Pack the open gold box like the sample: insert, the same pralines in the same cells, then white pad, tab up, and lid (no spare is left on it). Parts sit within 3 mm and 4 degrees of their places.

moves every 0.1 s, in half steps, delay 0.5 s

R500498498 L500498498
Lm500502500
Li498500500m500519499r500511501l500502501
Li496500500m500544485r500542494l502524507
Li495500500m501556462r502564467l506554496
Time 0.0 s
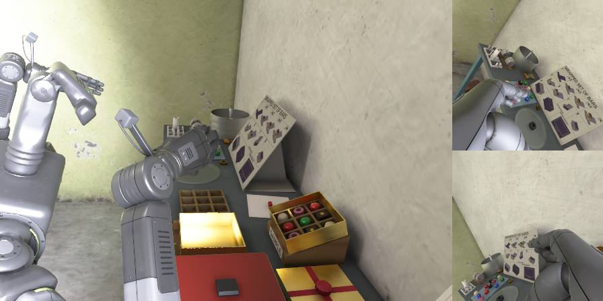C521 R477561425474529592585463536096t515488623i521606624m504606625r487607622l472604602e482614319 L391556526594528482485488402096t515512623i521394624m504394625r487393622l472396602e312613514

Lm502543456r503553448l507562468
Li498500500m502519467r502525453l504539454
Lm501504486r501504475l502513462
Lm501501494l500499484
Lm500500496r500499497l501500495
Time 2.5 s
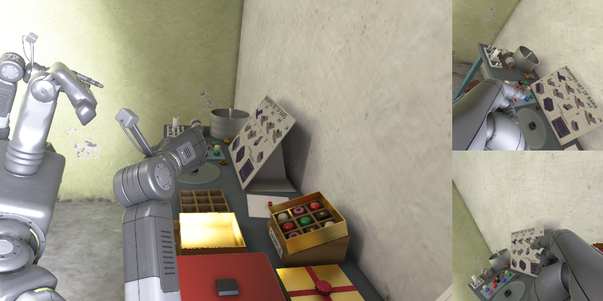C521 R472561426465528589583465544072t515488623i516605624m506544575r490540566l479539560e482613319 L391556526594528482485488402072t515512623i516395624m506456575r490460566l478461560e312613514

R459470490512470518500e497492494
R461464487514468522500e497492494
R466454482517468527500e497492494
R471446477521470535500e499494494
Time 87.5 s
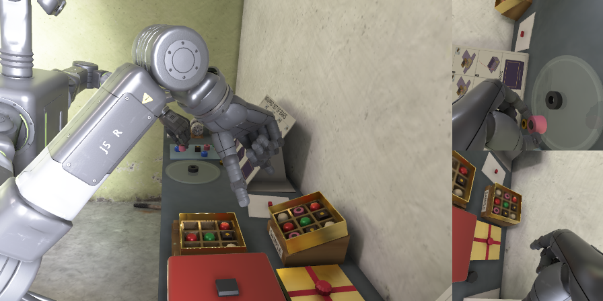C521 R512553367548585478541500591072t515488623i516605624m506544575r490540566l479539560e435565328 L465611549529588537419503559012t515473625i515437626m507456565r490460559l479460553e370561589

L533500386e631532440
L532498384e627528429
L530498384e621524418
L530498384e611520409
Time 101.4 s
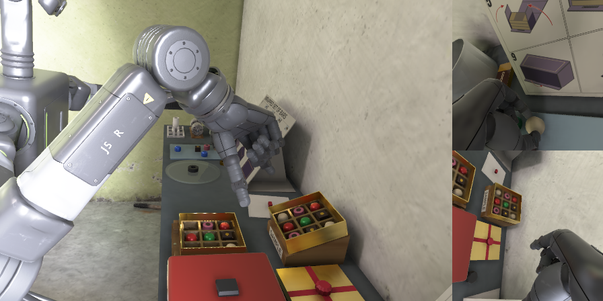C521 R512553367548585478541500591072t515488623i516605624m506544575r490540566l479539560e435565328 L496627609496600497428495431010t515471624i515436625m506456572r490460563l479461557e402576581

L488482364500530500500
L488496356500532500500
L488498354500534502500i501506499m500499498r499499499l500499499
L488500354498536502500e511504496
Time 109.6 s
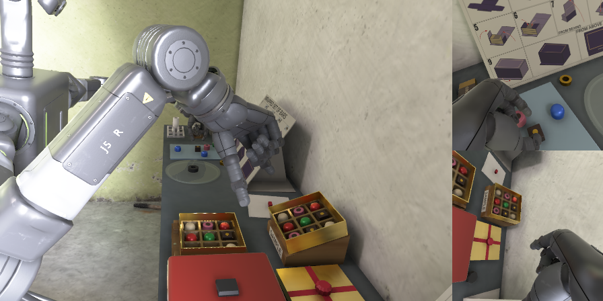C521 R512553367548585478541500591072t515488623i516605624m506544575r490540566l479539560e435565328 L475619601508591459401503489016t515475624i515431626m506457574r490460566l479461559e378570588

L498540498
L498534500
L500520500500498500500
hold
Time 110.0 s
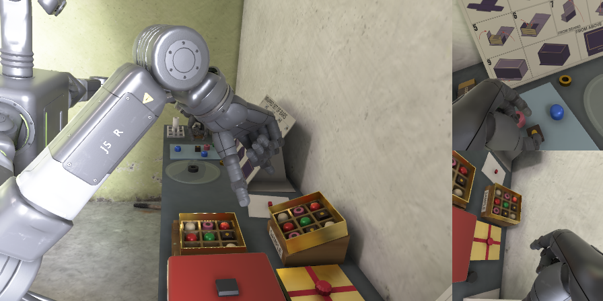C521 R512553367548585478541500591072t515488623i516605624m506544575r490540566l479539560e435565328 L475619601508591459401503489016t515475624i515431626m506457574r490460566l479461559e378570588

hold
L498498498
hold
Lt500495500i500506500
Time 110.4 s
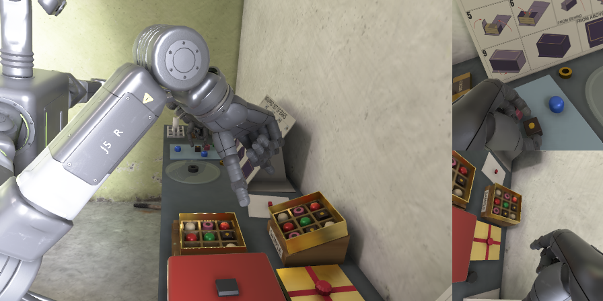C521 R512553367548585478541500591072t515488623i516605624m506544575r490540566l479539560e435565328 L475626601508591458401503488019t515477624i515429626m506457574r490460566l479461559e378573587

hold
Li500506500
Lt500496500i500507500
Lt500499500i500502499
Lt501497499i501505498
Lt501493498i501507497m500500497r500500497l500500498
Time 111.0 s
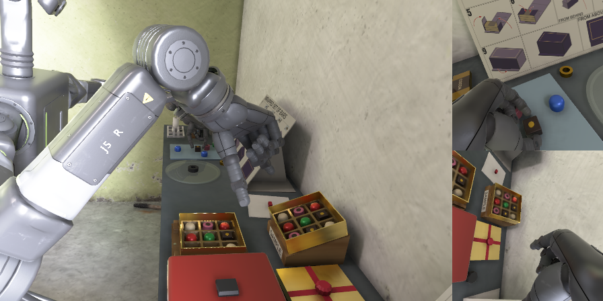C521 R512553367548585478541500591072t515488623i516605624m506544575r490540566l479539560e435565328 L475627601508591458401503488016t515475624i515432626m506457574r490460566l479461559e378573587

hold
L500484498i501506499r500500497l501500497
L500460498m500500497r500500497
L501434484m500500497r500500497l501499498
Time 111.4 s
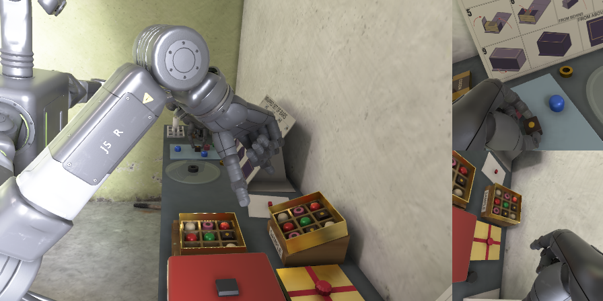C521 R512553367548585478541500591072t515488623i516605624m506544575r490540566l479539560e435565328 L475627601508591458401503488012t515473625i515436626m506457574r490460566l479461559e378573587

L504420456m500500497r500500497l500500498
L509428419m500500497r500500497l500500498
L514456385
L516484364m500500497r500499498l500499498
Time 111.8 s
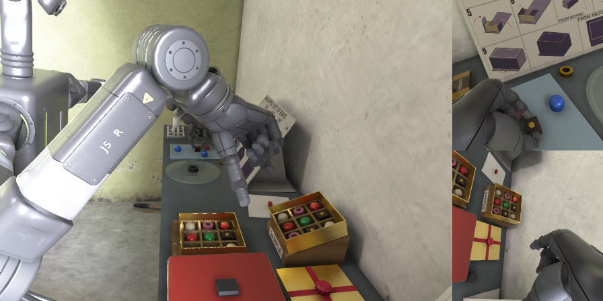C521 R512553367548585478541500591072t515488623i516605624m506544575r490540566l479539560e435565328 L475625601508591458401503488010t515472624i515437625m506457571r490460563l479460557e378572588

L519496356
L519498356
L519498358498498500500m500499499r499498499e528508499
L517498358e538516497
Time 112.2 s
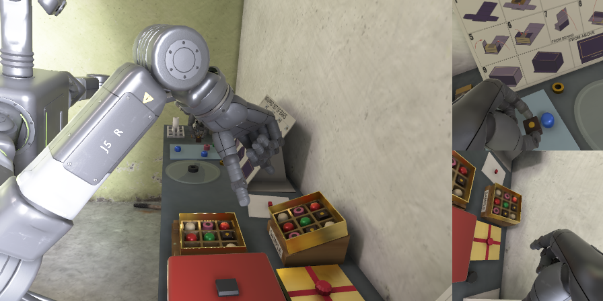C521 R512553367548585478541500591072t515488623i516605624m506544575r490540566l479539560e435565328 L477611590508591459401503488010t515472624i516437625m506456567r490460559l479460554e373566588

L518496360
L517498356
L518498360
L519498358
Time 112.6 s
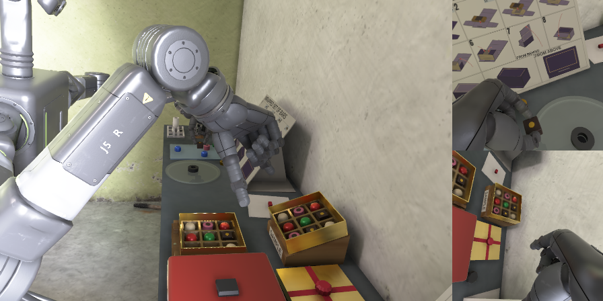C521 R512553367548585478541500591072t515488623i516605624m506544575r490540566l479539560e435565328 L480611562508591459401503488010t515472624i516437625m506456565r490459558l479459553e376567588

L519498358
L517498358500498500500
L517498358e606542439
L518498360500498498500e606536428
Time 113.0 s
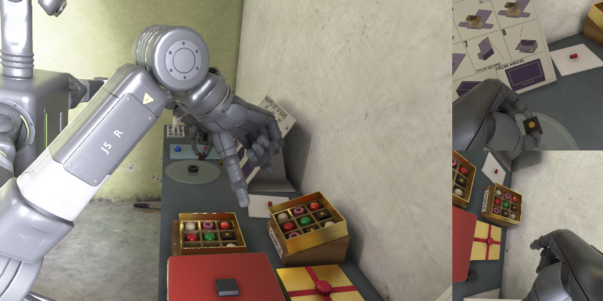C521 R512553367548585478541500591072t515488623i516605624m506544575r490540566l479539560e435565328 L484611534508591459401503487011t515472624i516437625m506455564r490458557l479459552e387574586

L518498360e606532416
L516500360e602532405
L517496358e598524393
L515498358e590518387
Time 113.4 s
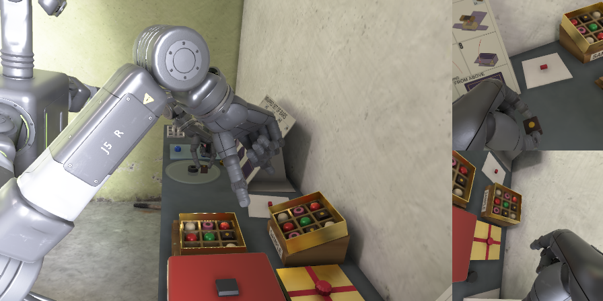C521 R512553367548585478541500591072t515488623i516605624m506544575r490540566l479539560e435565328 L488611505508591459401502486011t515472624i516437625m506455564r490458557l479459552e408584576

L516498360500498500500e579510381
L516498362e570506376
L516496360e559498372
L514504371e544498381
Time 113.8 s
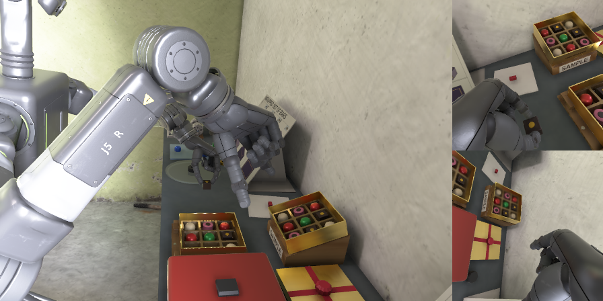C521 R512553367548585478541500591072t515488623i516605624m506544575r490540566l479539560e435565328 L491611476509591459401503486011t515472624i516437625m506455564r490458557l479459552e428590558

L512510386e530498392
L509526419
L504544456
L499552486
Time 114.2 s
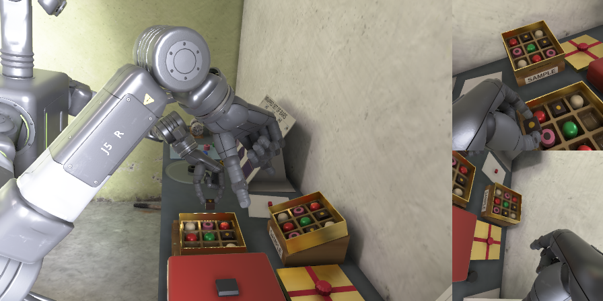C521 R512553366548585479541500591072t515488623i516605624m506544575r490540566l479539560e435565328 L495611448509591459401503485011t515472624i516437625m506455564r490458557l479459552e443591533

L498548500
L498532502
hold
hold
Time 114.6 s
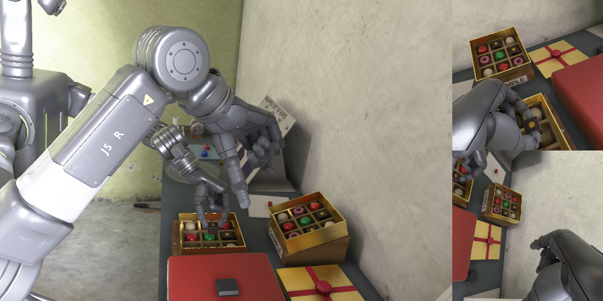C521 R512553366548585479541500591072t515488623i516605624m506544575r490540566l479539560e435565328 L498614427509591459401503485011t515472624i516437625m506455564r490458557l479459552e446592517

hold
hold
hold
hold
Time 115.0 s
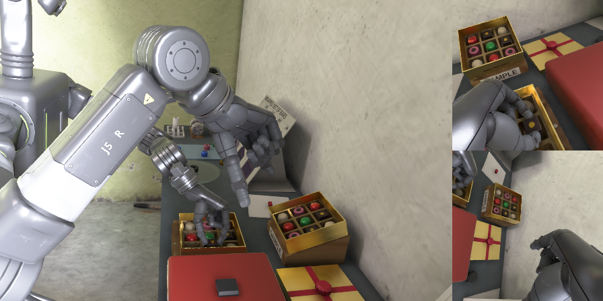C521 R512553367548585479541500591072t515488623i516605624m506544575r490540566l479539560e435565328 L498623426509591459401503485011t515472624i516437625m506455564r490458557l479459552e444596517

L496498503
L497498505
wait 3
L496498501500498500500t501497499i500503499
L496498501500496500500t499500500i500501500
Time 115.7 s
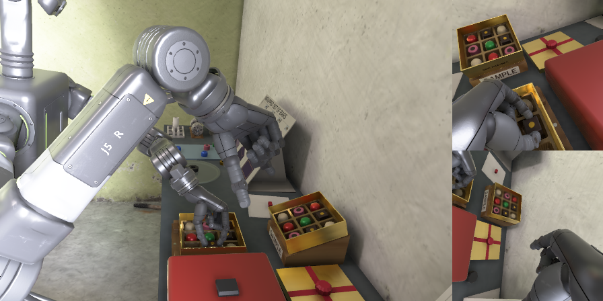C521 R512553366548585479541500591072t515488623i516605624m506544575r490540566l479539560e435565328 L498623426509591459401503485011t515472624i516437625m506455564r490458557l479459552e444596517

L496500501t500501500i500499500
Lt500502500i500498500
Lt500502500i500498500
L498496502t500502500i500498500
L498494502i500497500m500500502r500501502l500501501
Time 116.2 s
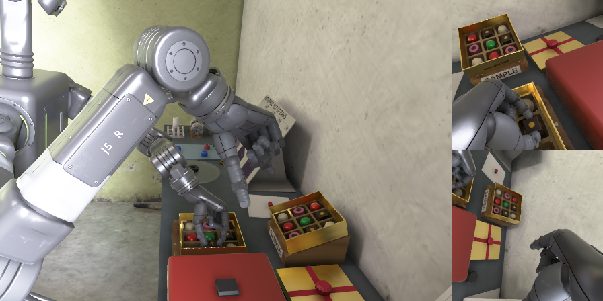C521 R512553367548585479541500591072t515488623i516605624m506544575r490540566l479539560e435565328 L498623427509591459401503484012t515472624i515436625m506455564r490458557l479459552e444597517

L498490502r500502503
L498484500m500502505r500503504l501502503
L498480500m500502505r500502504l501501505
L498484500m500500503
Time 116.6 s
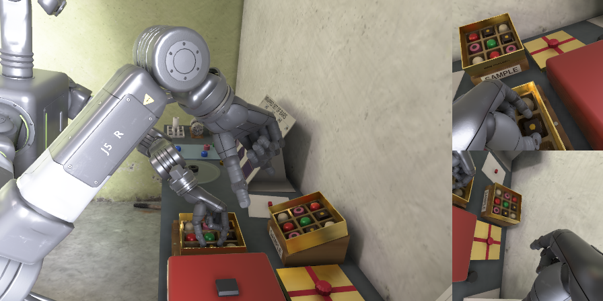C521 R512553366548585479541500591072t515488623i516605624m506544575r490540566l479539560e435565328 L498624426510591459401503483015t515475624i516434626m506455564r490458557l479459552e444597517

Lm500500502r500500502
Lm500500502r500500502l500500502
Li499500500m500500502
Lm500500502r500500502
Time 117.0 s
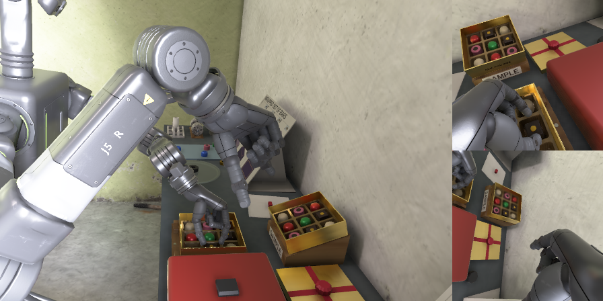C521 R512553367548585479541500591072t515488623i516605624m506544575r490540566l479539560e435565328 L498621426510591459401503483016t515475624i516431626m506457569r490461561l479461555e444596517

L498484502t500503500i499497500m500500502r500499501e506488501
L498460502i500497500m500500502r500499501e512476500
L497442525500498500500m500499502e511472516
L492442565500496500500e501478549
L490456606500496500500e488486584
L489476631500496500500e472496607
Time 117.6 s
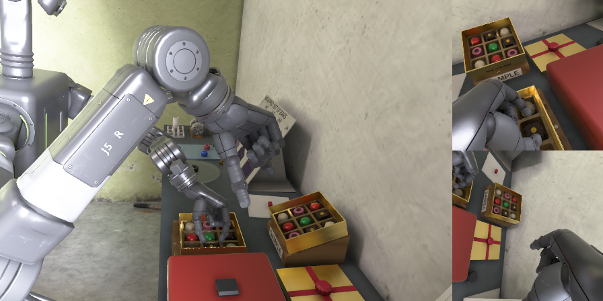C521 R512553366548585479541500591072t515488623i516605624m506544575r490540566l479539560e435565328 L498621426510591459401503483016t515475624i515431626m506457572r490461565l479461559e445595517

L489492641502496500500e457500614
L487500641502496502500e445500615
L487500643502494502500e434496613
L487502641500494502500e427492608
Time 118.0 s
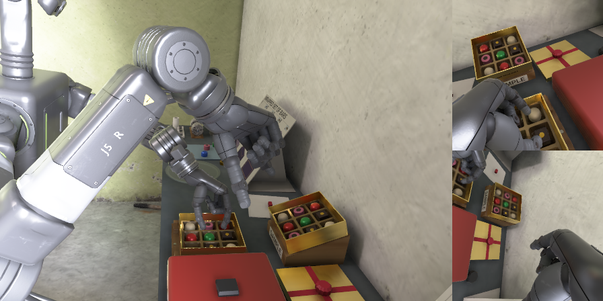C521 R512553366548585479541500591072t515488623i516605624m506544575r490540566l479539560e435565328 L497611434511591459402503481021t515478624i515428626m506457574r490460566l479461559e445591526

L487502643500494500500e420486603
L487502643502494500500e413480596
L487500643502494500500e409476587
L487500643502494502500e405470579
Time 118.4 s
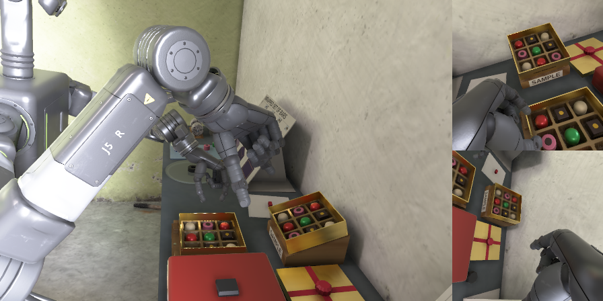C521 R512553367548585479541500591072t515488623i516605624m506544575r490540566l479539560e435565328 L495609462511591460402503478021t515478624i515428626m506456574r490460566l479461559e435590549

L487502641500494502500e405466569
L489500643500494500500
L487502643502494500500
L487502643502494500500
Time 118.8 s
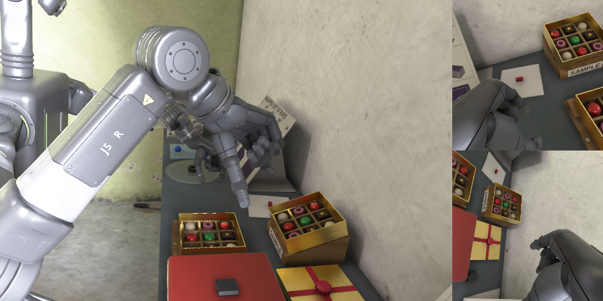C521 R512553367548585479541500591072t515488623i516605624m506544575r490540566l479539560e435565328 L493610491513591462403503474021t515478624i515428626m506456574r490460566l479461559e417587569

L487500643502494502500
L487500643502492502500
L487500643
L487502643500494500500
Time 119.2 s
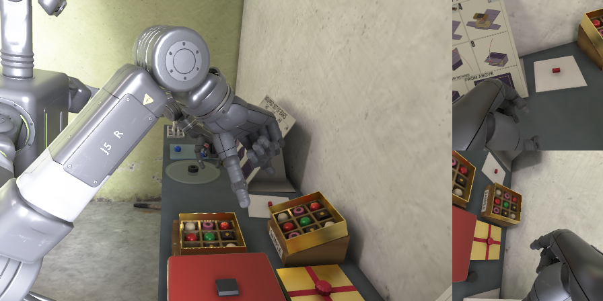C521 R512553367548585479541500591072t515488623i516605624m506544575r490540566l479539560e435565328 L491610519514592462405503470021t515478624i515428626m506456574r490460566l479461559e398580582

L489500643500494500500
L489500641502494500500
L489502641502494500500
L489502641502494500500e492488502
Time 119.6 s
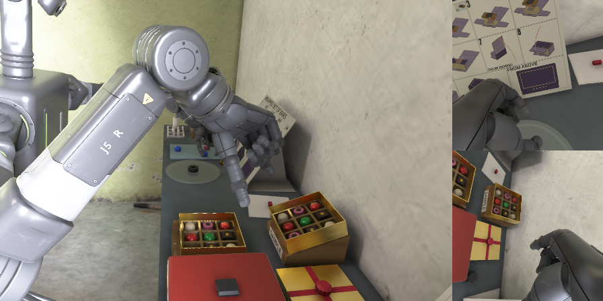C521 R512553367548585479541500591072t515488623i516605624m506544575r490540566l479539560e435565328 L489611548515592465406502466021t515478624i515428626m506456574r490460566l479461559e384573587

L487508635
L489512624502496500500
L492526595
L495536558
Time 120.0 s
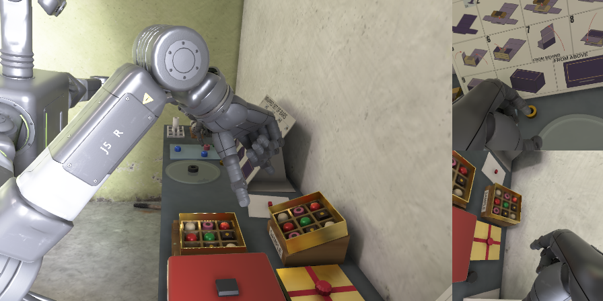C521 R512553367548585479541500591072t515488623i516605624m506544575r490540566l479539560e435565328 L487611576517592465407502462021t515478624i515428626m506456574r490460566l479461559e377569588

L495532527
L498516509
hold
hold
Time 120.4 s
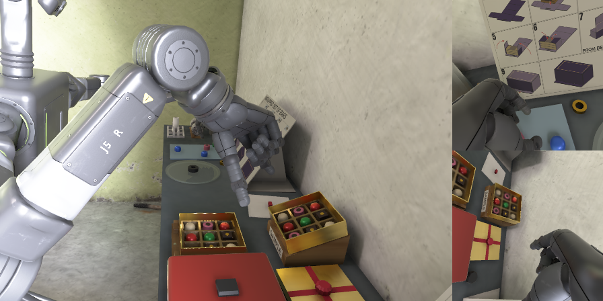C521 R512553367548585479541500591072t515488623i516605624m506544575r490540566l479539560e435565328 L485613603518592466409503460021t515478624i515428626m506456574r490460566l479461559e380570588

hold
hold
hold
L499498496
